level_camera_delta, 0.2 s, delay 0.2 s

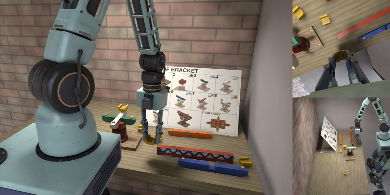R 21 410 697, 0 100 -1, 91 -1 -40, 35. Base. Camera 524, 0 35 94, 100 0 0

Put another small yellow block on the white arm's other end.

R426464544500490501492 B500500500
